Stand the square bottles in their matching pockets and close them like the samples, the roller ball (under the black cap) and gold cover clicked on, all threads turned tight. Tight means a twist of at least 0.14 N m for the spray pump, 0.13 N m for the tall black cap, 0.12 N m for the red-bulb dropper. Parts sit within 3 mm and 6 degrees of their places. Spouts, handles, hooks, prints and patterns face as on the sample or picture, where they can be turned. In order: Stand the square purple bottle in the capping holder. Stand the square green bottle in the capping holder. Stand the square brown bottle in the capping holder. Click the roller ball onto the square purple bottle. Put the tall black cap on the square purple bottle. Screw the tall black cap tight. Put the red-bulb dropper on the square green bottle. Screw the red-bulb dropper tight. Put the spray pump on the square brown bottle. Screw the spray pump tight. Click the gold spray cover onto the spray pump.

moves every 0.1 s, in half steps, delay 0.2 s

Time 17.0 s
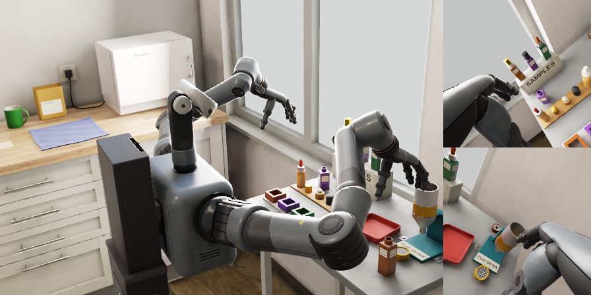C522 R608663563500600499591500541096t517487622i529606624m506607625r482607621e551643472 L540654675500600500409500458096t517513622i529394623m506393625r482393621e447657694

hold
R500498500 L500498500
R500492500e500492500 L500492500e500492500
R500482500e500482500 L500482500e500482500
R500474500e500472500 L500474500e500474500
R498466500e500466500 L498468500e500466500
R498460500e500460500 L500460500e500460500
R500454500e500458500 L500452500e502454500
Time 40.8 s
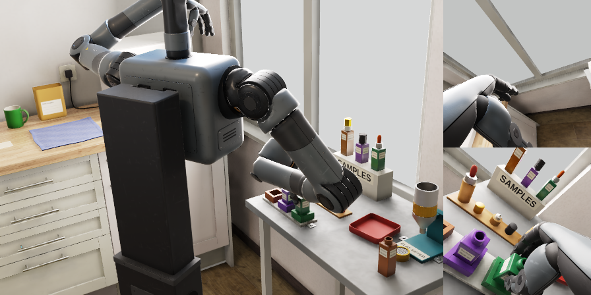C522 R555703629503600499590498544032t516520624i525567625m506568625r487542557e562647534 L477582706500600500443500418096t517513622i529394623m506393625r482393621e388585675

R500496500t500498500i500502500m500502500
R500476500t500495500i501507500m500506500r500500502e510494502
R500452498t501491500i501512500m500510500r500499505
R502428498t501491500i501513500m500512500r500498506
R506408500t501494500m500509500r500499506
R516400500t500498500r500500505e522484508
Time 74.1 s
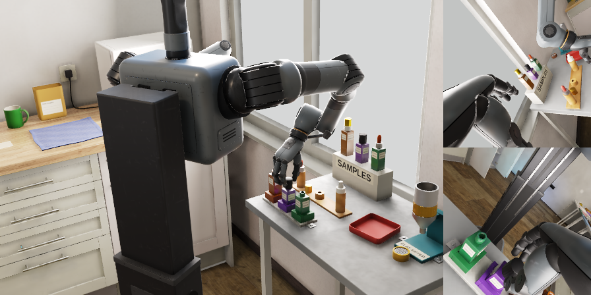C522 R545695646497600498424497435036t517520624i526573625m506573625r487540566e577595600 L527651731526596491409528531096t517513622i529394623m506393625r482393621e432619683

hold
R500502502498500498500t500503500i500497500m500497500
Rt500505500i500495500m500495500
R500502500500500498500t500505500m500495500
Rt500505500i500495500m500495500
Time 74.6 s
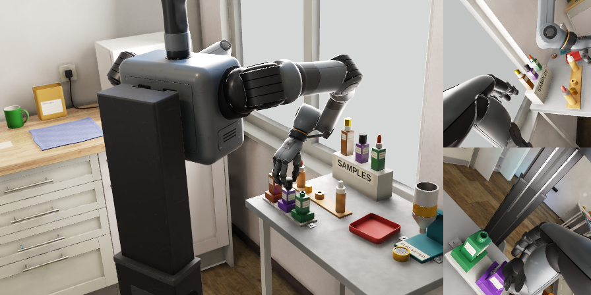C522 R546696646498600497424497435029t517524624i526569625m506570625r487540566e576596601 L527651731526596491409528531096t517513622i529394623m506393625r482393621e432619683

Rt500504500i500495500m500495500
R500498500500504500500t500504500i500495500m500495500
R498500500500524500500t500499500i500499500m500495500
R498500500500548500500t501506498i500497499m500498499
R500502498500572500500t502517495i499493498m500494497r500501498
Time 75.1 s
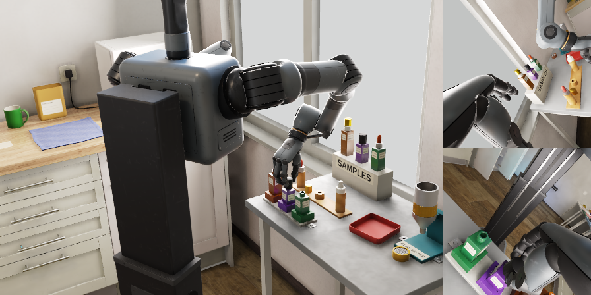C522 R545696646498600498420497440023t516526624i525565625m506565625r487540566e578595599 L527651731526596491409528531096t517513622i529394623m506393625r482393621e432619683

R502502498500592500500t503526491i499489496m500491495r500500497
R502500498500606502500t503526491i499488496m500489495
R500500500500612502500i499487496r500500497
R498500500500614500500t502524492r500500497
R498500500502616500500
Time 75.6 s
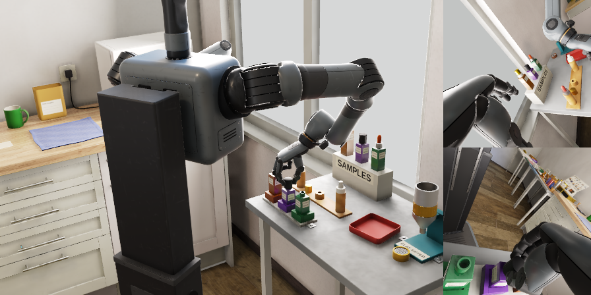C522 R545696646497600499406497533019t517529623i525564624m506564624r487540562e589594580 L527651731526596491409528531096t517513622i529394623m506393625r482393621e432619683

R498500500502616500500r500500497
R498500502500616500500
R500498502500616500500e500488502
R500500502500616500500r500501498
R500502498500614498500e492532526
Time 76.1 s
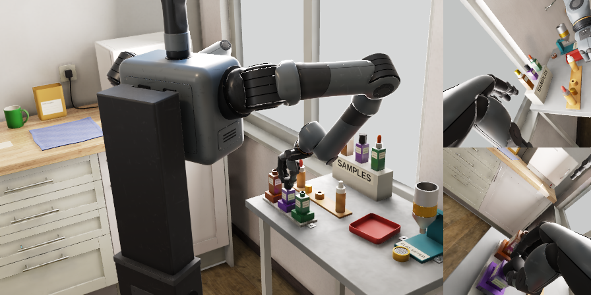C522 R545696647497600502476497597019t516529623i525564624m506564624r487540559e592588570 L527651731526596491409528531096t517513622i529394623m506393625r482393621e432619683

R500500498500614498500
R500500500500616498500m500489495r500501499e477560552
R498500500498616498500e467564563
R498500500498610498500
R498500500498600498500e461564549
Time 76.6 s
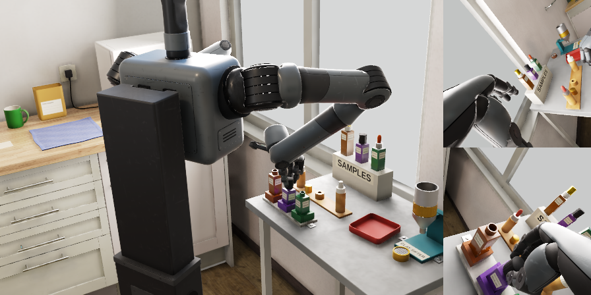C522 R546696647500600503575498567019t516529623i525564624m506564624r487542557e588601580 L527651731526596491409528531096t517513622i529394623m506393625r482393621e432619683

R496500500498582498500
R496500500500560498500
R500500498500534498500 L502498498
Rt503521493i499489496m500490496r500501499
Rt502516495i499491497m500492497
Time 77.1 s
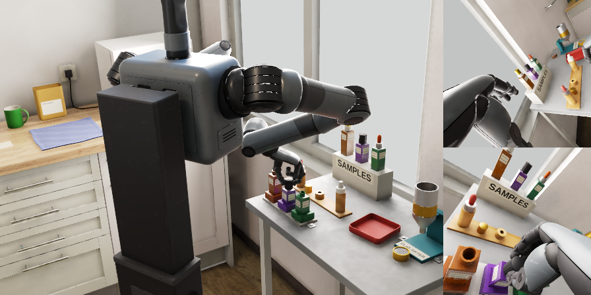C522 R546696646502600501600498505019t516529623i525564624m506564624r487542557e580614588 L527651731526596491409528531096t517513622i529394623m506393625r482393621e432619683

R498498500 L500500500
Rt501513497i499493498m500494498
R500498502t500505499i500498499m500498499
R500496502t500500499i500501500m500501500
R500496500t500499500i500501500
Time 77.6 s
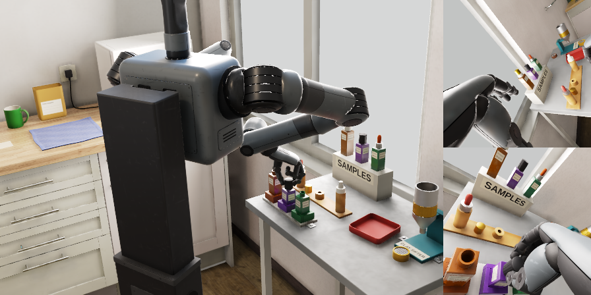C522 R545696646502600501600498506020t517528623i525565624m506564624r486543556e580614588 L527651731526596491409528531096t517513622i529394623m506393625r482393621e432619683

R500498500500498500500t500499500i500501500m500502500
R500498500500488500500t500498500i500502500m500502500
R500498498500476500500t500495500i501506500m500506500r500499502e510480496
R500500498500454500500m500506500r500498506
R500500500500434500500r500497506
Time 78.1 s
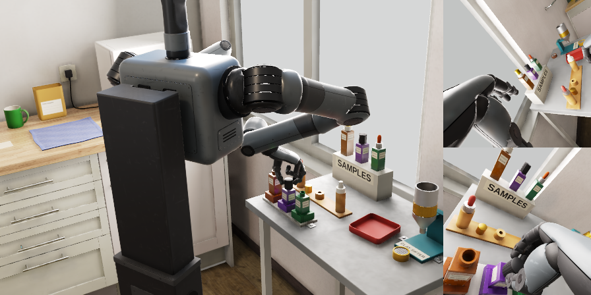C522 R545695647502600501598497519030t516523623i526570624m506570624r486542557e581612587 L527651731526596491409528531096t517513622i529394623m506393625r482393621e432619683

R500500498500412500500i500502500r500498506e531444467
R500498498502394500500r500499505
R500498498502386500500r500500504e533434443
R498500498500386500500
R500500498500386500500e519444452
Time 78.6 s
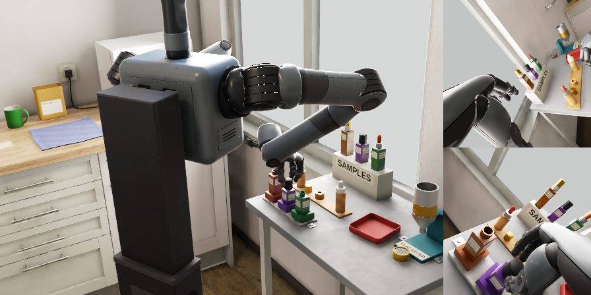C522 R545695647502600503554497584035t516521623i526573624m506573624r487540565e590597577 L527651731526596491409528531096t517513622i529394623m506393625r482393621e432619683

R500500498502384500500
R502500500502384502500
R502498500500384502500
R504500498498386502500
R502500500498386502500
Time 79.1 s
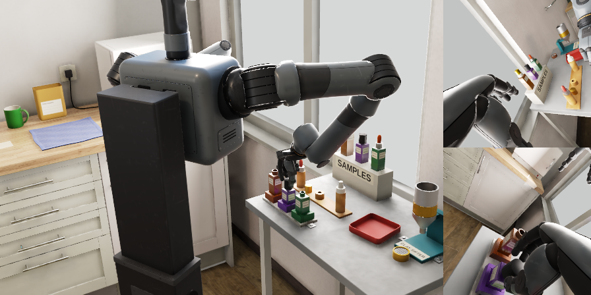C522 R545695646499600504450496587035t516521623i526573624m506573624r487540566e593590568 L527651731526596491409528531096t517513622i529394623m506393625r482393621e432619683

R500500502500386502500
R500498502500386502500
R500498504498396500500
R498498504498408500500
R498498502500426500500
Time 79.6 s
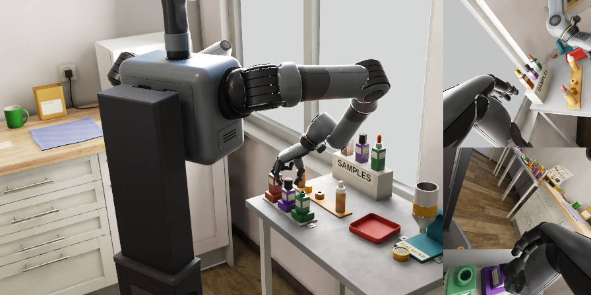C522 R546696646497600500400497500035t516521623i526573624m506573624r487540566e587595583 L527651731526596491409528531096t517513622i529394623m506393625r482393621e432619683

R498498502500448500500
R498498502498474500500
R500498502498492500500
R500500500
hold
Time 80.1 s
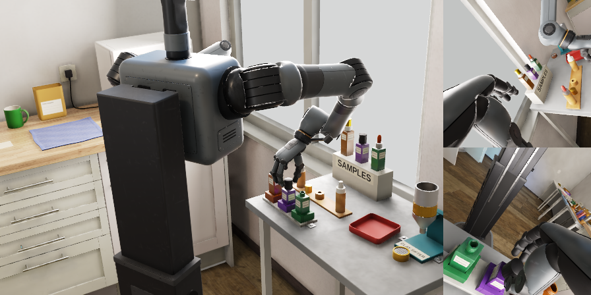C522 R546695646497600498409496460035t516521623i526573624m506573624r487540566e582596594 L527651731526596491409528531096t517513622i529394623m506393625r482393621e432619683

hold
hold
hold
R498498500
hold
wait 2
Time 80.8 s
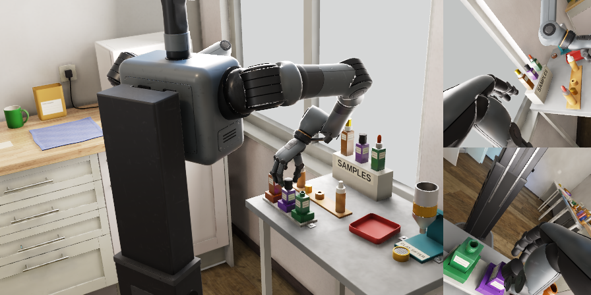C522 R545695646497600498409496460035t516521623i526573624m506573624r487540566e582596594 L527651731526596491409528531096t517513622i529394623m506393625r482393621e432619683

R500502502t500505500i500496500m500495500
R500502502502500498500
R500502500i500496500m500495500
Rt500504500i500496500m500495500
Ri500496500m500495500
R500500500500504500500t500504500i500496500m500495500
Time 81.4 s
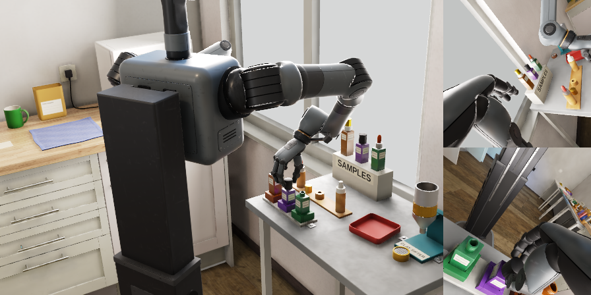C522 R545696646498600499409497460025t516526623i525568624m506567624r487540566e582596594 L527651731526596491409528531096t517513622i529394623m506393625r482393621e432619683

R500500500498522500500t501498500i500495500m500499500
R500500500498544500500t501504499i500499499m500498499
R500502498500570500500t502515496i500495498m500494497r500500498
R500502498500588500500t502520495i500493498m500492497r500500497
R500500498500600500500t502521494i499491498m500491497
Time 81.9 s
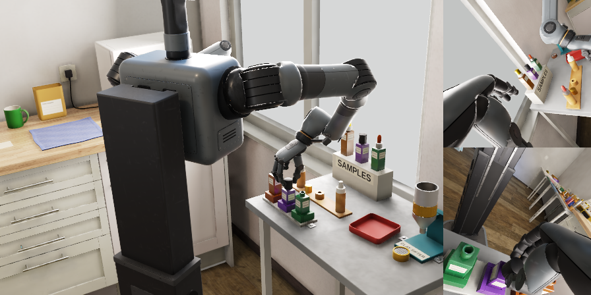C522 R545696646498600499400498499020t517528623i525565624m506563624r487540565e586596587 L527651731526596491409528531096t517513622i529394623m506393625r482393621e432619683

R498500498500606500500t502522493i499490497m500490496r500500497
R498500500502608500500t503523492i499488496m500488495r500500497
R498500500502608500500
R498500502500608502500r500500497
R498500502500608502500t504523492e498476512
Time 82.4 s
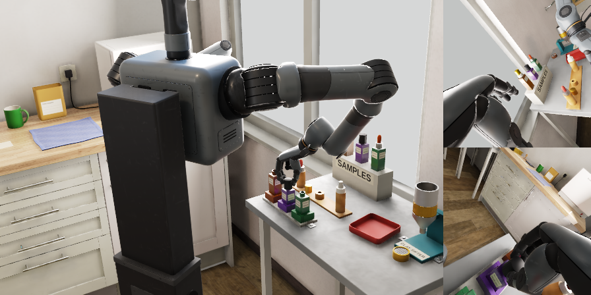C522 R545696646498600501437498578018t516529623i525564624m506563624r487540561e592591569 L527651731526596491409528531096t517513622i529394623m506393625r482393621e432619683

R498500502500610500500
R500500500500608498500r500501498
R500500498500608498500e487536540
R500500498498608498500
R498500500498610498500r500501499e471558559
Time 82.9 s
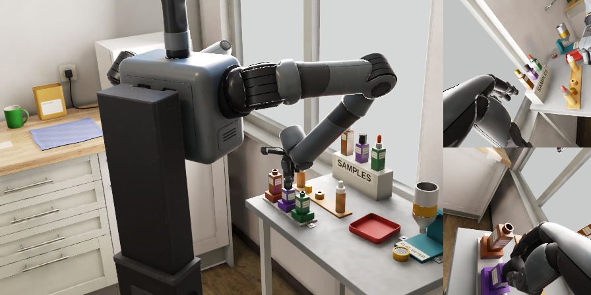C522 R545696647499600503543498590018t516529623i525564624m506563624r487541558e591592575 L527651731526596491409528531096t517513622i529394623m506393625r482393621e432619683

R496502500498606498500
R498500500500592498500e467554547
R498500498500578498500
R498500500498558498500
R498500502498538500500t505520493i499491497m500490495r500501499
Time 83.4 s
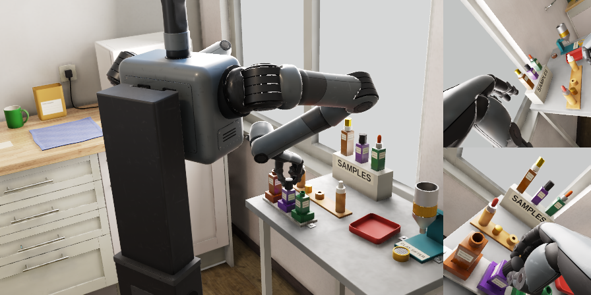C522 R545696646502600502595498531018t515529623i525564624m506563624r487542557e583606587 L527651731526596491409528531096t517513622i529394623m506393625r482393621e432619683

R500500500500520500500t506522493i499490497m500489495
Rt506523492m500488495
hold
hold
hold
hold
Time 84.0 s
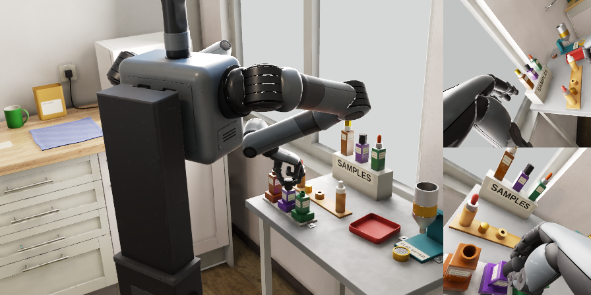C522 R545696646502600501599498514018t514529623i525564624m506563624r486543556e581610589 L527651731526596491409528531096t517513622i529394623m506393625r482393621e432619683

R502498502
hold
Rt507524492
hold
R500500500
R500500500500504500500
R500500500500520500500
R500500500500536500500e486514514
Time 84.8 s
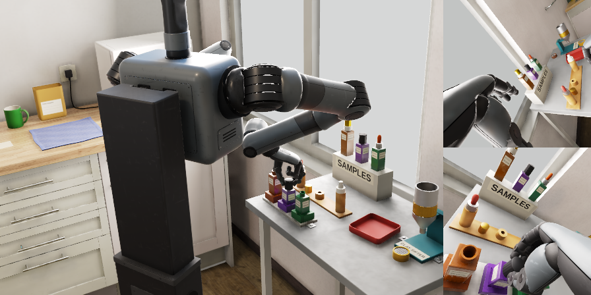C522 R546696646502600501599498511018t514529623i525564624m506563624r486543556e581610589 L527651731526596491409528531096t517513622i529394623m506393625r482393621e432619683

R500500500500538498500
R500498500500530498500t510524492
R500498498500518500500
Rt513524492
hold
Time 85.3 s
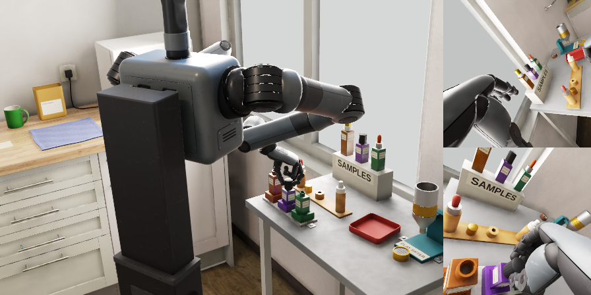C522 R545696647503600501599497488018t511529623i525563624m506564625r486543556e578614591 L527651732526596491409528531096t517513622i529394623m506393625r482393621e432619683

hold
Rt511519495i499493498m500490496
R502496498t504506499i500498500m500496499
Rt500499500i500501500m500501500
Rt500499500i500502500
Rt501499500i500503500m500502500
R498496500t501499500i500503500m500502500
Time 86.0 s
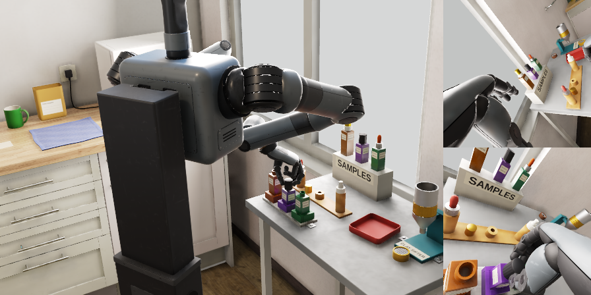C522 R546696647503600501599497487021t510526623i525563624m506565625r486543556e578614591 L527651731526596491409528531096t517513622i529394623m506393625r482393621e432619683

R498480500t502495500i501506500m500506500r500499502
R502464506500498500500t504490500i501511500m500511500r500499505
R515464534500490500500t505489501i501512501m500511500r500499505
R525472564498484500500r500499505
R532482581498480500500t502497500r500499505e491472528
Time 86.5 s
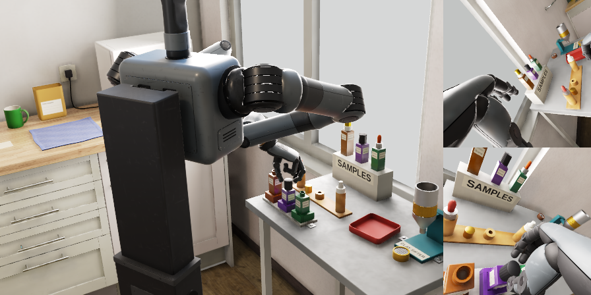C522 R547690649503600501599497490042t514517623i526575624m506576625r487542560e579611591 L527651731526596491409528531096t517513622i529394623m506393625r482393621e432619683

R534492589500476500500t501499500i500501500r500499505e487472532
R536496591500476498500t501500500
R536496591500476498500
R532500583502478500500
R529504573502480500500e480498522
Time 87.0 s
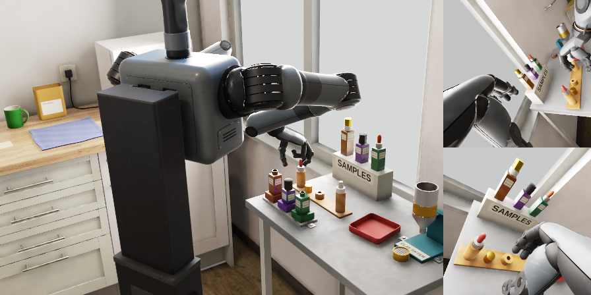C522 R556687673504600499599497510048t516514624i526579625m506579625r487540566e575605600 L527651731526596491409528531096t517513622i529394623m506393625r482393621e432619683

R523510554502484498500e482498520
R513514534502490498500
R504512516
hold
hold
